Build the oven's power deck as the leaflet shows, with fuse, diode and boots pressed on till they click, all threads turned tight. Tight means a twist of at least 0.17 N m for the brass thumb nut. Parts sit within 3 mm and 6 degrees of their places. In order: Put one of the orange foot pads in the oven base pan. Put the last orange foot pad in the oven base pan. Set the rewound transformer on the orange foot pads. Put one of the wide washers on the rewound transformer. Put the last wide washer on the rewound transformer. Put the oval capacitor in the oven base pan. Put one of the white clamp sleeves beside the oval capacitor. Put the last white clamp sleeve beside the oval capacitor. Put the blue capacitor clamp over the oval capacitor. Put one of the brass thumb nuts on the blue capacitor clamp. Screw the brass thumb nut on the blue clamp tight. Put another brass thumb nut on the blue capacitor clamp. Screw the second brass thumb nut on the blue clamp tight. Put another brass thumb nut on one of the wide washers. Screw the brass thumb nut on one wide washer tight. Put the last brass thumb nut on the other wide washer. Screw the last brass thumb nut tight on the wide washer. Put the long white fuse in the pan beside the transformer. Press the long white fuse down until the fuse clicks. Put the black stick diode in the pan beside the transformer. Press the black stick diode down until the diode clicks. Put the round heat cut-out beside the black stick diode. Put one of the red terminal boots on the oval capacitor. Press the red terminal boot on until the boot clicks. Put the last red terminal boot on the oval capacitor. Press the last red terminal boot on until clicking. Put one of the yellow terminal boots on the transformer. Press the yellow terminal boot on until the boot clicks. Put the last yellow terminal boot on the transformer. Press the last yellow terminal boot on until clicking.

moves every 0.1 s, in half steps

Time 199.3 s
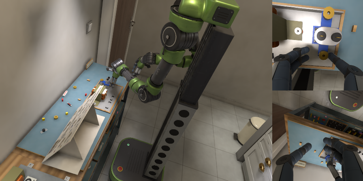C538 R541725576467594509515514402028t500476645i512522646m488522647e646657553 L505740548488599503525500597045t500534646i512472646m488472647e554675458

Lt500493499
L502498494500500498500t500492498
L508500486498500490500
L514500478496500482500t500492498
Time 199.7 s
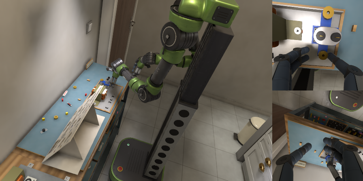C538 R541725576467594509515514402028t500476645i512522646m488522647e646657553 L505740549489599503525500597044t500533646i512472646m488472647e554675458

L520500466494500478500t500491498
L520500456494500480500t500490498
L506502450t500489498
L488500452498498496500t500489498
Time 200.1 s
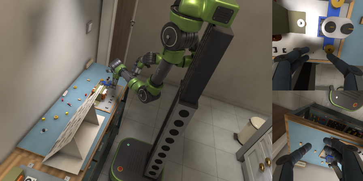C538 R541725576467594509515514402028t500476645i512522646m488522647e646657553 L508740544500600500525500597040t500528645i512472646m488472647e555675457

L474500474504498510500t500493499
L472500498506498522500t500502501
L472500518508500530500t500506501
L474500526508500532500t500506501
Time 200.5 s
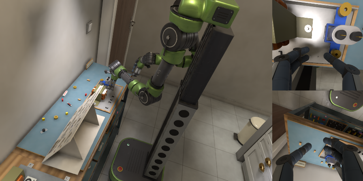C538 R541725575467594509515514402028t500476645i512522646m488522647e646657553 L504741541492600502524500597034t500523644i512472646m488472647e556675454

L474500532508500530500t500507501
L478500540506500524500t500510503
L494500548t500513503
L512502548500500504500t500516504
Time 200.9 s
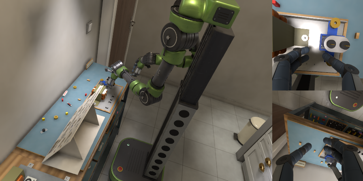C538 R541725575467594509515514402028t500476645i512522646m488522647e646657553 L500740545479598506524500597032t500520643i512472646m488472647e556675455

L528502528498500490500t500517503
L536502500494500478500t500512502
L532498482492500470500t500501500
L528498472492500468500t500495499
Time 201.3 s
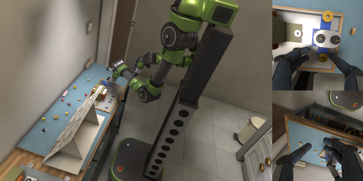C538 R541725576467594509515514402028t500476645i512522646m488522647e646657553 L504741549486599503524500597048t500536647i512472646m488472647e555675458

L526498466494500472500t500493499
L522500460494500478500t500493499
L508500454496500486500t500491499
L490500454498500496500t500490498
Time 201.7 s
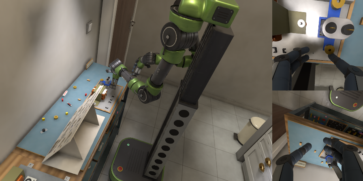C538 R541725576467594509515514402028t500476645i512522646m488522647e646657553 L508741544499600500524500597045t500534646i512472646m488472647e555675457

L476500474502500510500t500491498
L470500498506500522500
L470500516508500530500t500500501
L474498524508500532500t500503501
